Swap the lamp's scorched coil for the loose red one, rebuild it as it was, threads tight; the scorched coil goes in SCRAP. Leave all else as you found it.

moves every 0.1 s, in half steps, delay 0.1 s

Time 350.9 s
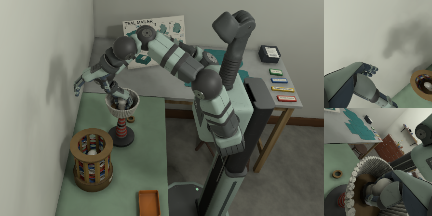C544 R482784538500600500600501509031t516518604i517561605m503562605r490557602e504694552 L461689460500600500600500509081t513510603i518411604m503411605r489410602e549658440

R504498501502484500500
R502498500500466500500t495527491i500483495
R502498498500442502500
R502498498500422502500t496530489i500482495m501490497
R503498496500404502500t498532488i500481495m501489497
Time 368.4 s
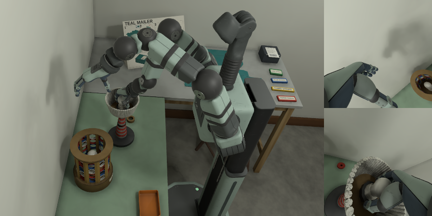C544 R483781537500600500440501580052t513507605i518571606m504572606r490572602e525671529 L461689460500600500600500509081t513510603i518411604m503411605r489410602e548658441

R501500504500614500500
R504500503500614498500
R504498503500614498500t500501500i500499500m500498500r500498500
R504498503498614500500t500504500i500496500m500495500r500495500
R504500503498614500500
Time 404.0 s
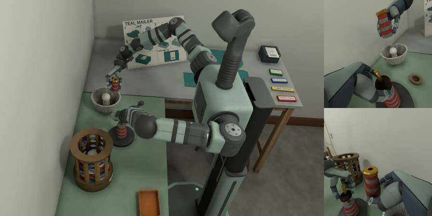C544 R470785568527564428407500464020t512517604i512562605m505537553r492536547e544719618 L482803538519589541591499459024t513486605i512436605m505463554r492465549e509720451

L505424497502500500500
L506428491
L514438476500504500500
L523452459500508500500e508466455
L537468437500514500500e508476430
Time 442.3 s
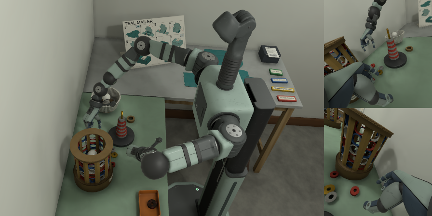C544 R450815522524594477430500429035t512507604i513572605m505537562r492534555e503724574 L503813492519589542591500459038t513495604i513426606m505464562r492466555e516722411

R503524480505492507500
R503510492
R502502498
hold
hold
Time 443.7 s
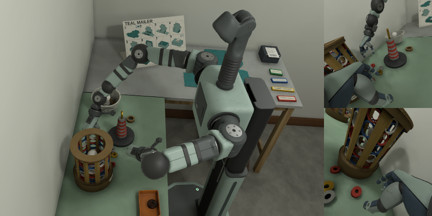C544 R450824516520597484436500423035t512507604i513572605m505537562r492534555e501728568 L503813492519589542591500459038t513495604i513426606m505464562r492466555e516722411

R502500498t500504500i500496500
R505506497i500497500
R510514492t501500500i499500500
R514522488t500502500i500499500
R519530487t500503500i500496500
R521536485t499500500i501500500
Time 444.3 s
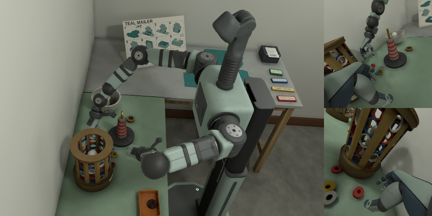C544 R452827514520597484436500423031t513509605i512570606m505537562r492534555e501730567 L503813492519589542591500459038t513495604i513426606m505464562r492466555e516722411

R519538483t499500500i500500499
R517534485t500499500i500501500
R514530490t500501500
R509526493i500499500
R507520497i500499500
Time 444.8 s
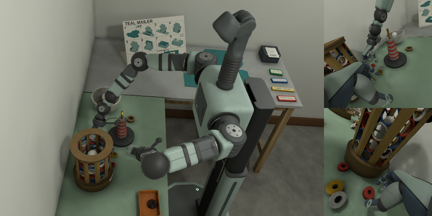C544 R456836510520597484436500423029t512511605i513568605m505537562r492534555e501737564 L503813492519589542591500459038t513495604i513426606m505464562r492466555e516722411

R506514499
R504510501t500504500i500496500
R504506499t500507500i500493500
R502502498t500510500i500490500
Rt500504500i500495500
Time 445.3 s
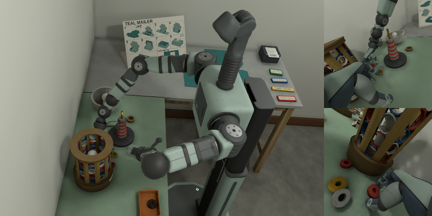C544 R457840510520597484436500423025t512513605i513565605m505537562r492534555e502741563 L503813492519589542591500459038t513495604i513426606m505464562r492466555e516722411

Rt500499500i500499500
Rt500503499i500496499
Rt501509498i501491498m500500497r500500498
Rt501512497i501489497
Rt501511498r500500497
R502494500t501511498i502489498m500500497
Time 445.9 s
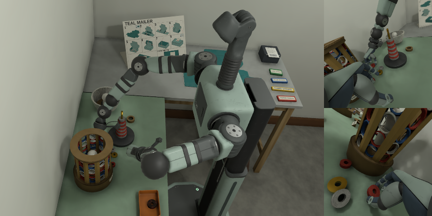C544 R456840510520597483436500423017t513518604i513559605m505537561r492534554e502741563 L503813492519589542591500459038t513495604i513426606m505464562r492466555e516722411

R502488500r500500498
R502478500i501489498m500500497r500500498
R504466501m500500497r500500498e496480513
R502452502500502500500
R499440504500504500500m500500498r500500498
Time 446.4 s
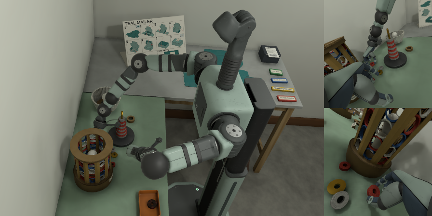C544 R456836510520597484436500423017t513519604i513559605m505537556r492534550e501737565 L503813492519589542591500459038t513495604i513426606m505464562r492466555e516722411

R492428511500510500500
R486416522498516498500
R480406531498522498500m500501499r500501499
R475398538500528500500
R474394542500530500500
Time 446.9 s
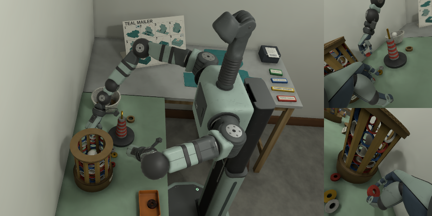C544 R453817514518596481428500431017t513519604i512559605m505537554r492534548e502721573 L503813492519589542591500459038t513495604i513426606m505464562r492466555e516722411

R478394545500530500500
R488404555500526500500t500511498m500500499r500501499e535442547
R503418565500520500500
R524434573500512500500
R545450577
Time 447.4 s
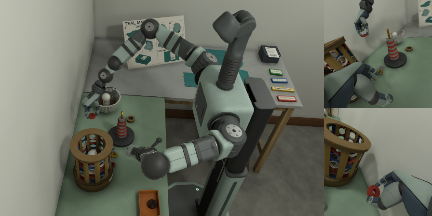C544 R448792528513597477413500450017t512519604i512559605m505538553r492536547e511703585 L503813492519589542591500459038t513495604i513426606m505464562r492466555e516722411

R569464571500498498500
R587474558500494498500
R593486538500490500500
R590496522500490500500e562508553
R572506506500492500500e542514536
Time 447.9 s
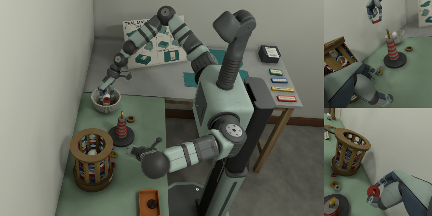C544 R465783545513597478414500449017t512519604i512559605m505538552r492536547e529696603 L503813492519589542591500459038t513495604i513426606m505464562r492466555e516722411

R549514496500494498500
R530520489500496498500
R519520485
R510516488
R506508491
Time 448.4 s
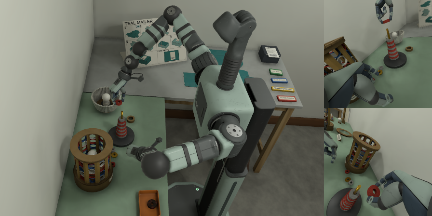C544 R478787545515597479416500445017t512519604i512559605m505538552r492536547e535699608 L503813492519589542591500459038t513495604i513426606m505464562r492466555e516722411

R505504495
hold
hold
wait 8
R503498496
hold
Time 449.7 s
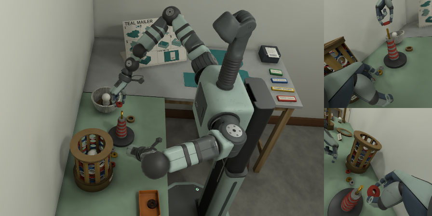C544 R478788544515597479416501445017t512519604i512559605m505538552r492536547e534700608 L503813492519589542591500459038t513495604i513426606m505464562r492466555e516722411

hold
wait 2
R505500497
R505500495
R506500491
R508500489
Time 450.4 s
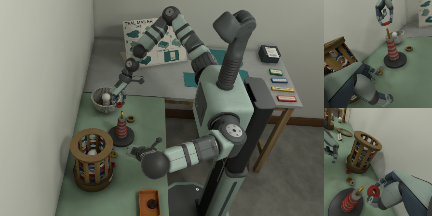C544 R478788543515597479416500445017t512519604i512559605m505538552r492536547e533700608 L503813492519589542591500459038t513495604i513426606m505464562r492466555e516722411

R508500489
R508500489
R508502489
R508502489
R508500489
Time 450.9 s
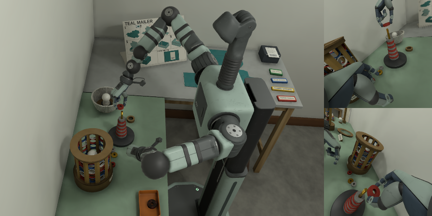C544 R480789541515597479416501445017t512519604i512559605m505538552r492536547e532700607 L503813492519589542591500459038t513495604i513426606m505464562r492466555e516722411

R508500487
R508500487
R508500489
R508500489
R508502489
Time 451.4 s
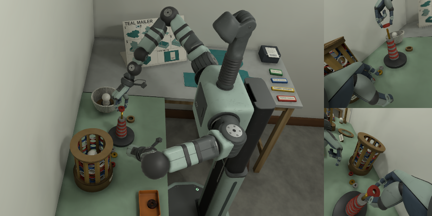C544 R481790538515597479416500445017t512519604i512559605m505538552r492536547e531699606 L503813492519589542591500459038t513495604i513426606m505464562r492466555e516722411

R507502493
R505504495
R503504496
R502506498
R502506500
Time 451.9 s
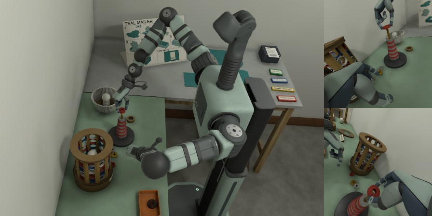C544 R482791537515597478417500445017t512519604i512559605m505538552r492536547e530700605 L503813492519589542591500459038t513495604i513426606m505464562r492466555e516722411

R502506500
R502506500
R502508498
R502506498
R502504498
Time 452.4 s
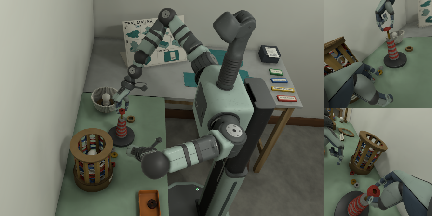C544 R482793537515597478416501445017t512519604i512559605m505538552r492536547e529701605 L503813492519589542591500459038t513495604i513426606m505464562r492466555e516722411

R504504499
R504504499
hold
hold
R502502498
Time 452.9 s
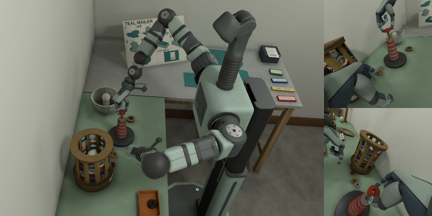C544 R482794537515597478416500445017t512519604i512559605m505538552r492536547e529702605 L503813492519589542591500459038t513495604i513426606m505464562r492466555e516722411

R502508498
R502516498
R502522500
R502528500
R502530500
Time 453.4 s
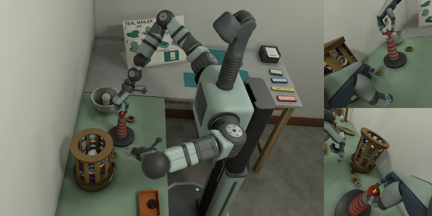C544 R482798537515596478417500445017t512519604i512559605m505538552r492536547e527703604 L503813492519589542591500459038t513495604i513426606m505464562r492466555e516722411

R502524498
R502516498t500508498i501492498
R502510498t500503500i500497500
R502506498t500499500i500501500
hold
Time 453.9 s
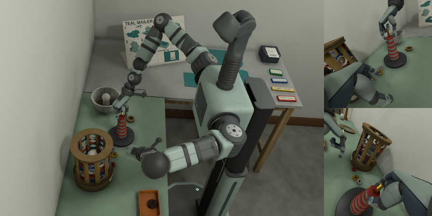C544 R482804537515596478417500445018t512518604i512560605m505538552r492536547e524707603 L503813492519589542591500459038t513495604i513426606m505464562r492466555e516722411

Rt500499500i500501500
Ri500501500
Rt500497500i500503500
Rt500494500i500506500m500499503r500499502
Rt500493500i500507500m500500505r500499504
Rt501495500m500500505r500499505
Rm500500505r500499505
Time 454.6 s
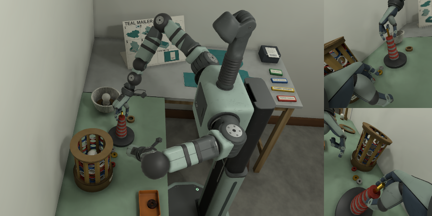C544 R482804537515596478417500445027t512512605i512566605m506537555r492535549e524707603 L503813492519589542591500459038t513495604i513426606m505464562r492466555e516722411

Rm500500505r500499504 L502500500t500498500i500501500
Rr500499503 L498502510498498500500t500495500i500504500
R502498500m500500502r500500502 L496504522498494502500
R499498504 L490508543495486503500t500501500i499500500
R499496506 L483514562493480503500t500496500i500504500m500500499
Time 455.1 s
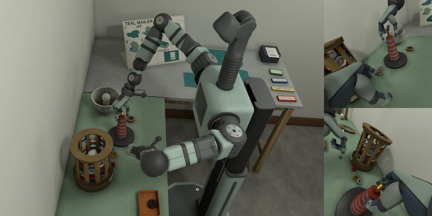C544 R482804537515596478417500445031t513509605i512569605m505537562r492534555e524707603 L502814495518589541592500461033t513492604i513429606m505464562r492466555e515722413

R494494513 L472520578491472503500t500499500i500501500m500499500
R490490521 L459522582489466504500m500500501
R482484531 L446524568489462504500i500501500m500500501e489544598
R477476541 L433524545489458502500i500501500e499552577
R471470552 L432524517492458501500
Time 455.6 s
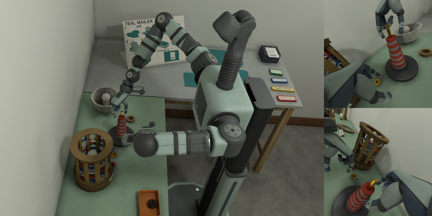C544 R479802542515596478417500445031t513509605i512569605m505537562r492534555e526706605 L492819513506593537599500486031t513491604i513430606m505463563r492466555e509729438

R465470559500502502500e524498516 L437520499494462501500
R467474561e522500516 L451514491496472501500
R470476554e513500508 L469508493496482501500
R482480535e504496501 L487502496
R491482517502498500500e500496498
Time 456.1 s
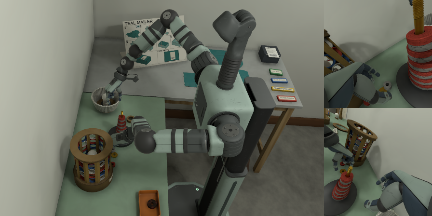C544 R470795556514596478416499446031t513509605i512569605m505537562r492534555e532704609 L477824515496595532599499515031t513491604i513431606m505463563r492466555e510738448

hold
hold
hold
hold
hold
R502498498 L500504498t500497500i500503500
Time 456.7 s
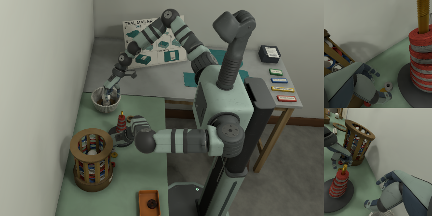C544 R469793559514597478416500445031t513509605i512569605m505537562r492534555e533704609 L476825515495595532599500516031t513491604i513431606m505463563r492466555e510738448

L498510498m500500499
L496520497502500500500t500492499i500507499m500500498r500500499
L494528499t500498500i500502500m500500499r500500501
L492532499t500497500i500503500r500500501
L492534499t500501500i500498500m500500501
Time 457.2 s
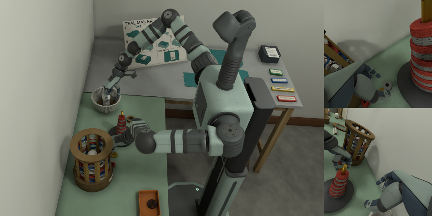C544 R469793559514597479416500445031t513509605i512569605m505537562r492534555e533704609 L475829515495595532599500516023t513485604i513437605m505463561r492466555e511740449

L496532499t500501500
L498526500
L500520500
L500514500t500499500i500501500
L502508500t500495500i500505500
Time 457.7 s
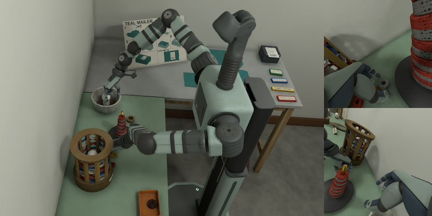C544 R469793559514597479416500445031t513509605i512569605m505537562r492534555e533704609 L473837515495595532599500516025t513486604i513435605m505463562r492466556e512745452

L502504498t500492500i500508500
L502502498i500508500
Li500504499r500500499
Lt501492498i501507498m500500497r500500497
Lt501489498i501509498
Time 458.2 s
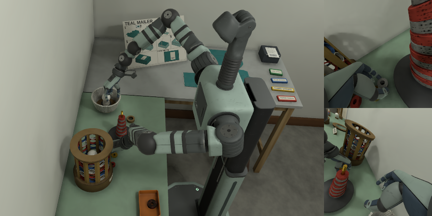C544 R469793559514597478416500445031t513509605i512569605m505537562r492534555e533704609 L473838515495594532599500516015t513480604i513442605m505463562r492466556e512746452

hold
Li501510498m500500497r500500498
Lt500490497i501511497r500500498
L502496498m500500497r500500498
L502492498m500500497r500500498
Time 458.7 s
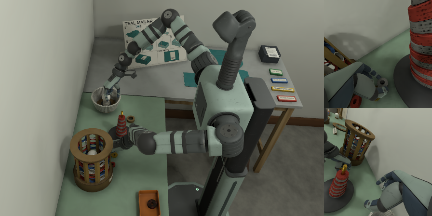C544 R469793559514597478416500445031t513509605i512569605m505537562r492534555e533704609 L473838515495594532599500516013t513478604i513442605m505463558r492466552e512746452

L504484499
L506478499m500500498r500500498
L506470499
L508462499
L512454500i502510498m500499499r500499498
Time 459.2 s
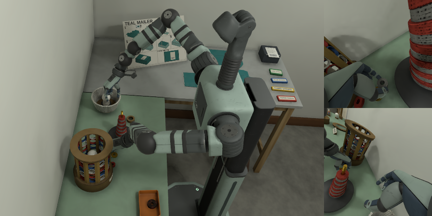C544 R469793559514597478416500445031t513509605i512569605m505537562r492534555e533704609 L474834515495594532599500516013t512478604i512443605m505463554r492466549e512743451

L516444501502500500500
L523434506504504501500
L532422516508508501500
L541410523510512502500t501490498i501511497m500500499r500499500e492460476
L546400528512514502500e492454478
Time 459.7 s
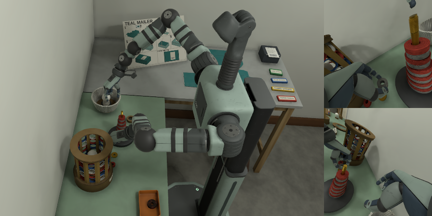C544 R469793559514597478416500445031t513509605i512569605m505537562r492534555e533704609 L479819517496593535599500513013t512478604i513443605m505462553r492465547e509734447

L547396531514516500500e495450481
L545398530516518499500
L526406525516520499500
L501418520516522499500
L473440514514522498500
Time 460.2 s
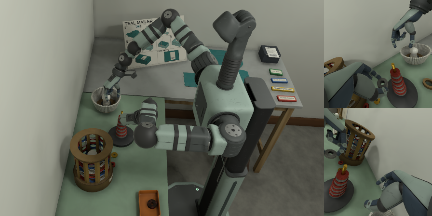C544 R469793559514597478416500445031t513509605i512569605m505537562r492534555e533704609 L489792525501588547600500498013t512478604i513443605m505462552r492464547e509721441

L456460509513522498500
L458484509510518500500
L470504511506512499500
L487516514502506498500
L502518514e496524513
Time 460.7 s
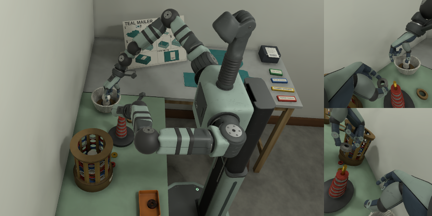C544 R469793559514597479416500445031t513509605i512569605m505537562r492534555e533704609 L481784529511583555598500481013t512478604i513443605m505462552r492464547e509719433

L506514511
L505510505
L502502500502500502500
hold
hold
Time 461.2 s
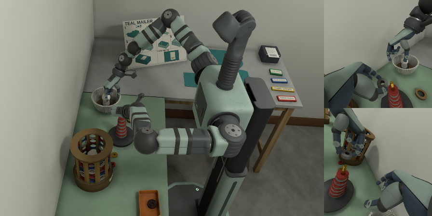C544 R469793559514597478416500445031t513509605i512569605m505537562r492534555e533704609 L481787532512583555598500480013t512478604i513443605m505462552r492464547e509723435

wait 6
L502500498
L504500501
L503500505
L503502507
L505502509
